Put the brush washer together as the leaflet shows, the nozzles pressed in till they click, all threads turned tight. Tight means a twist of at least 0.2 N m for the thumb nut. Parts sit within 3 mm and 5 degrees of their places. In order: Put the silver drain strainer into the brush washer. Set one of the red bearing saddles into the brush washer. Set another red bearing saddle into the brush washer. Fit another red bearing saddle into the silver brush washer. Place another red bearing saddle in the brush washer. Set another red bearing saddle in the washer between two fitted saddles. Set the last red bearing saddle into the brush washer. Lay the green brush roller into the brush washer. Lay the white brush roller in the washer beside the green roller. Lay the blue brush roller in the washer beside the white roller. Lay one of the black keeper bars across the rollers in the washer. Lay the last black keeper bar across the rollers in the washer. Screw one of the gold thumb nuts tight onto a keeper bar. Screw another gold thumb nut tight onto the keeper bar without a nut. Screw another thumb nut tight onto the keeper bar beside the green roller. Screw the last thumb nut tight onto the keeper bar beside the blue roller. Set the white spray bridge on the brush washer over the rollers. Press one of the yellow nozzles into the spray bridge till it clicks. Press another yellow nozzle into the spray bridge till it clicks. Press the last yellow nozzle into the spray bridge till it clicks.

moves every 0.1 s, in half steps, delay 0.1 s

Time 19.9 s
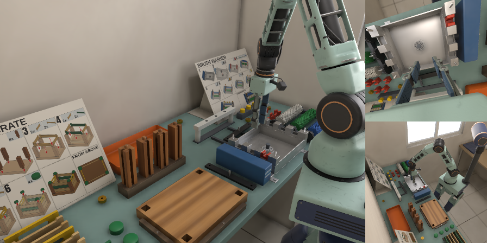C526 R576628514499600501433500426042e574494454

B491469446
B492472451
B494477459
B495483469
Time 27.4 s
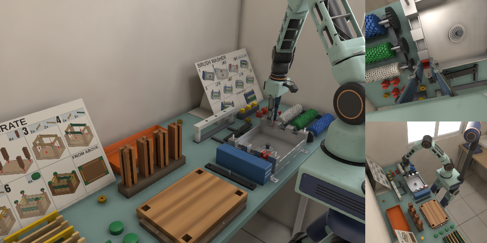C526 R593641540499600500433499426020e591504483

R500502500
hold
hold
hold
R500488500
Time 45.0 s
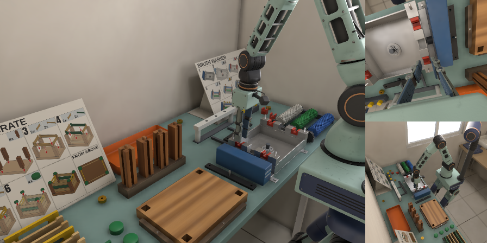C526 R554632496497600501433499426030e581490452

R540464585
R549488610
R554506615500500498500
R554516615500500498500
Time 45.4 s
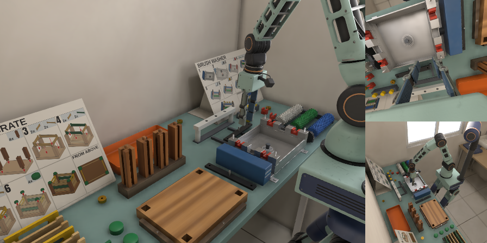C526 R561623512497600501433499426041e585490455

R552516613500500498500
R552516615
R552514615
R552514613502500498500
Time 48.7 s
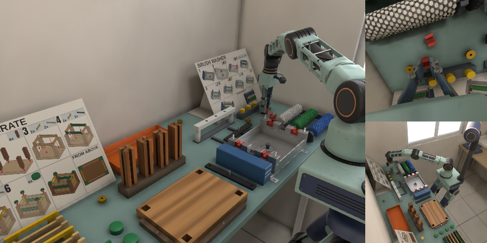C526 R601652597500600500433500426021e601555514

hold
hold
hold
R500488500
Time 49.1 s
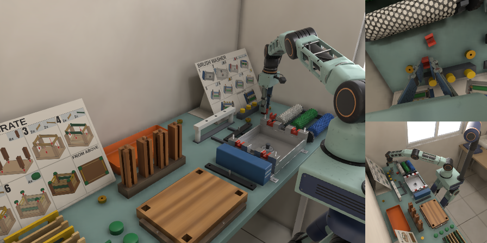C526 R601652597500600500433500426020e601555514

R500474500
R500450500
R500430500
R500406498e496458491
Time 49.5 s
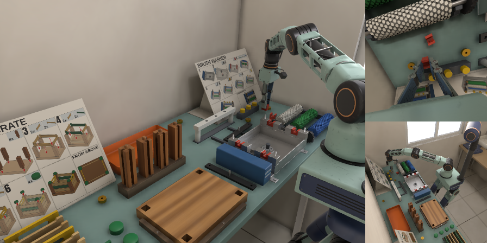C526 R601644597500600500433500426020e600551513

R496392493e492448483
R486400466e480414466
R478424431
R468458405
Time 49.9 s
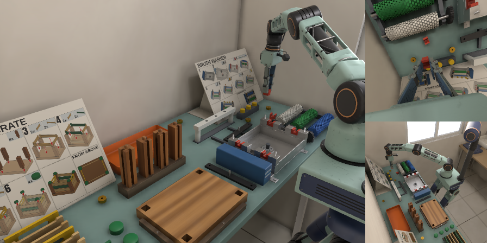C526 R599623592500600500433500426020e598537508

R463488389
R462502386
R462502384
R461502382
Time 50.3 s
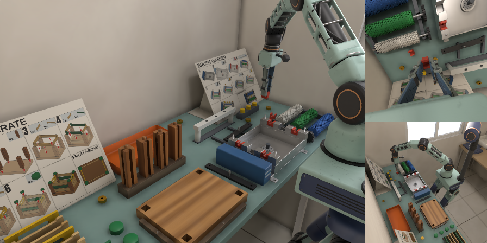C526 R592619572500600501433501426020e591513491

R462504384
R462504386
R462504384
R462502384
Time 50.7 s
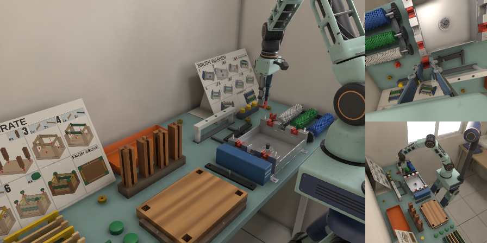C526 R582620543500600501433501426020e588499474

R462502384
R462502386
R460502386
R460502386
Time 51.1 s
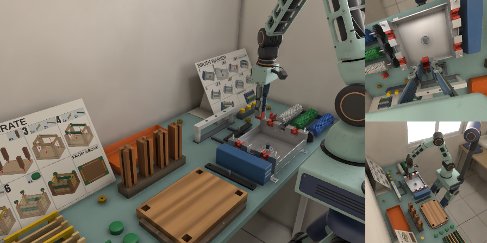C526 R574621517500600501433501426020e589490458

R462504386
R463514389
R466528401
R478544437
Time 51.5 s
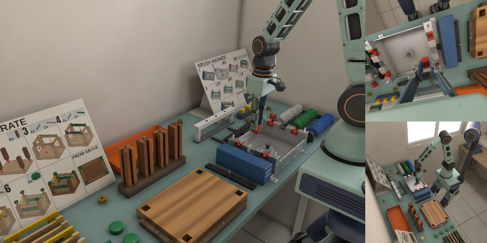C526 R565623492500600501433501426020e592485445

R492548475
R499536494
R500516500
R500504500
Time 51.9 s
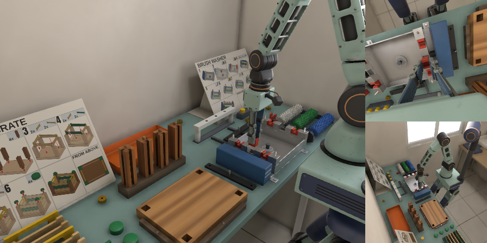C526 R563631487500600500433500426020e587487447

hold
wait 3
R500506500500498500500
R500512500
R502516500
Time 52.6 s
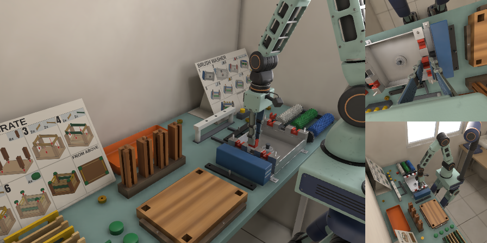C526 R563632487500600500433500426020e586487448

R502518500
R500522500
R500524500
R500524500e478512511
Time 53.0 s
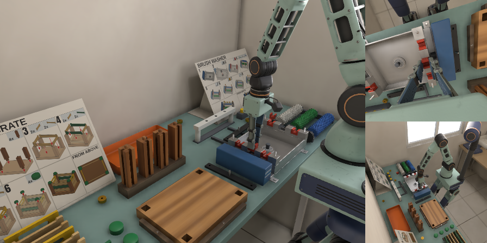C526 R563637486500600500433500426020e584489451

R500522500e480512511
R500514500e490506508
Re497502505
hold
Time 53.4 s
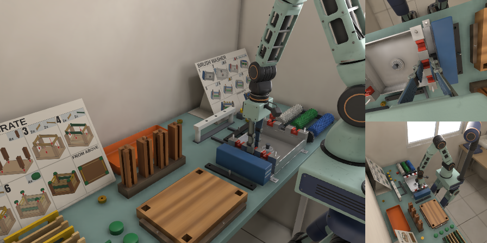C526 R563641486500600500433500426020e580491453

hold
R500502500500500500510
hold
hold
hold
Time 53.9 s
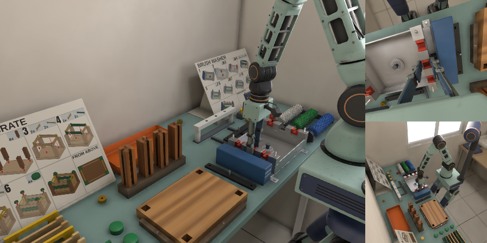C526 R563641486500600500433500426027e580491453

hold
hold
R500488500
R500476500
R500472498
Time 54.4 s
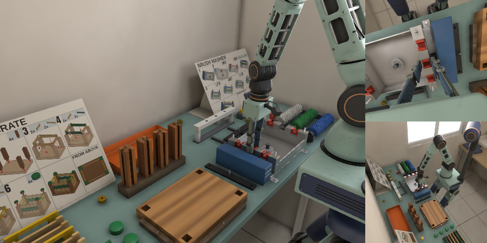C526 R563639487500600500433500426030e581491453

R500470500
R504454507
R509438523500500500511
R525446558500496500500
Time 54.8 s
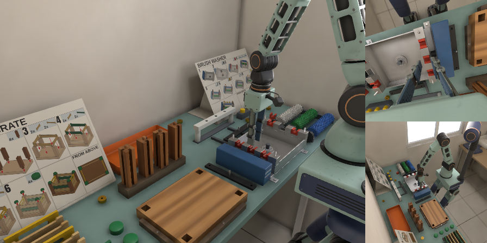C526 R564632487500600500433500426030e586487447

R541466593
R550486614500494498500
R552496615500494498500
R552500615500494500500
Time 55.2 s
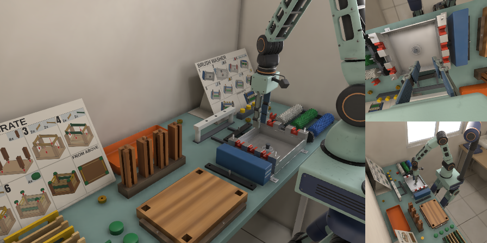C526 R573623508500600499436500423041e590487451

R554500615502494500500
R554498615502494500500
R552498615502494500500
R552500615502494500500
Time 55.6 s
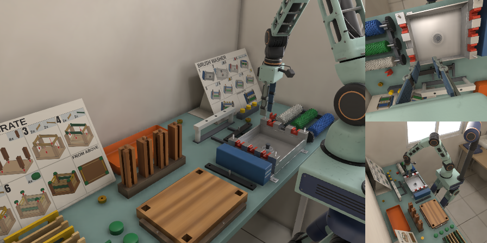C526 R585623533500600499440499420041e590494467

R550500614502496500500
R550498614502496500500
R552500615502494500500e516558572
R553502617502494502500e520566573
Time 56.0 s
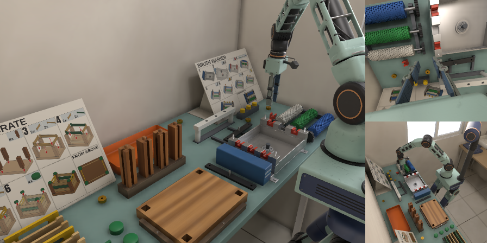C526 R596623559500600498443499418041e593504484

R550512612502494502500
R538548586
R525584556504498499500
R510586528
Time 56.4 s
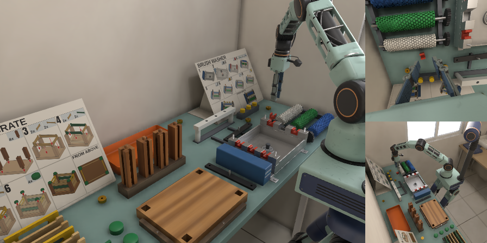C526 R606627578499600498446498416041e598521500

R502568508
R498538500
R498514500
R498504500
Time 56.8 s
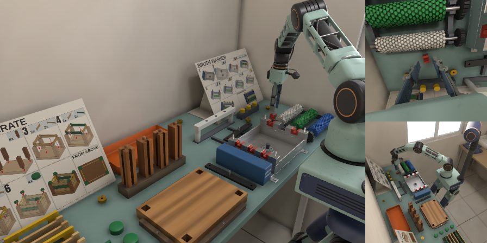C526 R607642582500600499446499416041e599531506

hold
hold
hold
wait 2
R500520498
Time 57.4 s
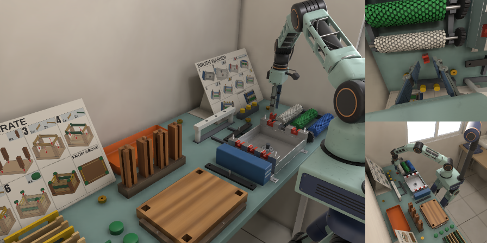C526 R607643582500600500446500416041e599531506

R502538498
R502544498
R500532500
R500518500
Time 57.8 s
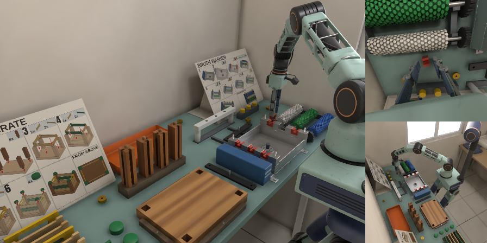C526 R607649582500600500446500416041e599534507

hold
hold
R500500500500500500460
R500500500500500500460
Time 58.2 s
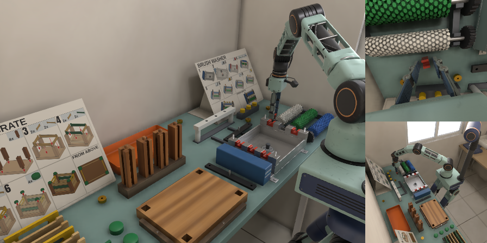C526 R607651582500600500446500416041e599535508

R500500500500500500460
hold
hold
hold
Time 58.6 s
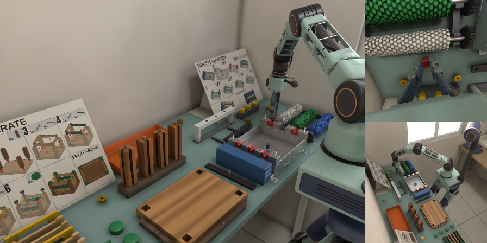C526 R607651582500600500446500416020e599535508

hold
hold
R500488500
R500474500
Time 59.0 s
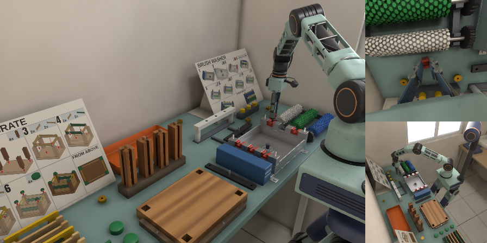C526 R607651582500600500446500416020e599535508

R500450500
R499432494
R496418466498504500500
R496416435498508500500
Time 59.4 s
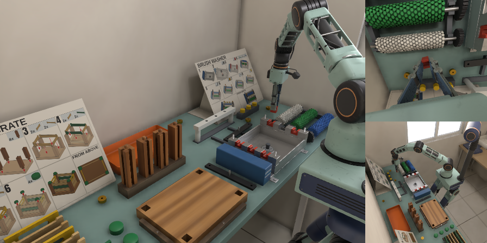C526 R607639581500600500446500416020e599529505

R495436405500508500500e482406428
R493464385498510498500
R491478377498512498500
R491480377498512498500
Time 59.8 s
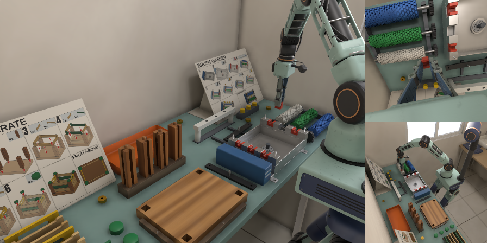C526 R605627559500600501440500420020e596509490

R493486377498510500500
R493496387498510500500
R495520423496508501500
R498540464
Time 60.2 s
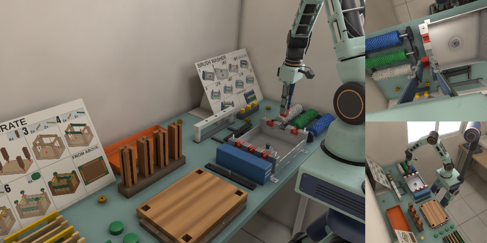C526 R604625536500600501434501425020e597495472

R498536490
R500518498
hold
R500502500
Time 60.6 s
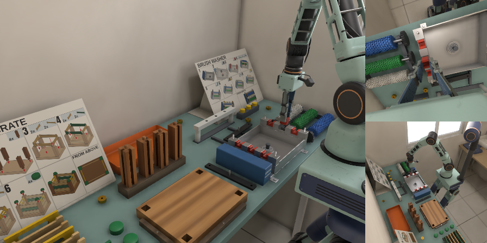C526 R603631531499600499433499426020e596496474

R500502500
hold
hold
R500506502502500498500
R500512502
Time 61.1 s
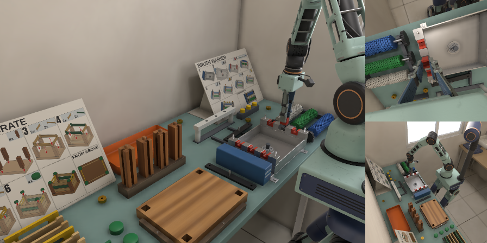C526 R603632531500600500433499426020e596496474

R498516500
R500518500
R500522500
R500524500
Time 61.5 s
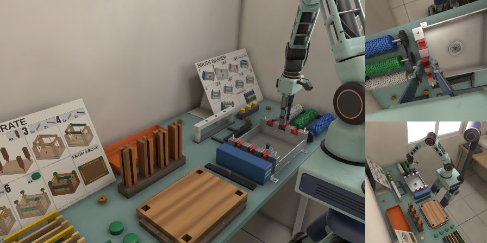C526 R604636531501600500433500426020e595498476

R500526498
R500524500
R500514500
hold
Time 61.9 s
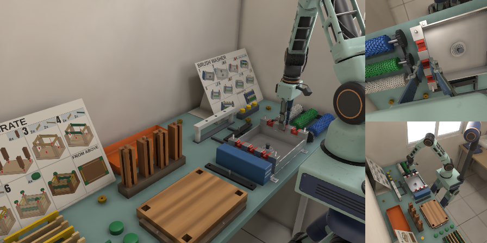C526 R603640531501600500433500426020e595500479

hold
R500504500500500500510
hold
hold
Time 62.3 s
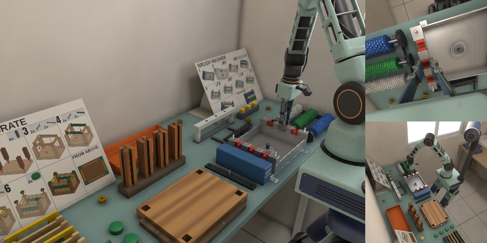C526 R603640531501600500433501426025e595500479

hold
hold
hold
R500488500
R500478500
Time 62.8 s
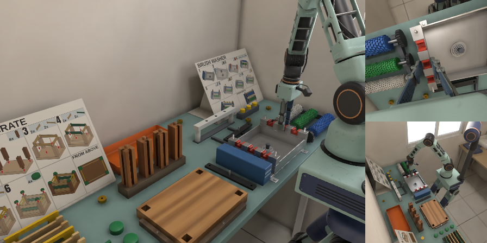C526 R603641531501600500433500426030e595500479

R500474500
R500470502500500500531
R506458509500506500500
R516452517500518500500
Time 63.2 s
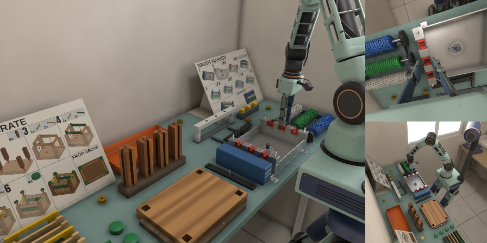C526 R604635531501600500433501426031e595497476

R540464540500550500500
R561482562500582500500
R576492575500598500500
R581494578500602500500e493550559
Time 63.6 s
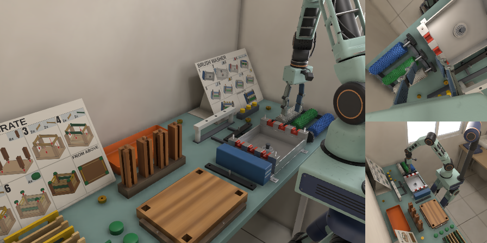C526 R614627542500600500407500463061e596498477

R581494580502602500500
R577496579502600500500
R571502572502598500500
R561512560502588500500
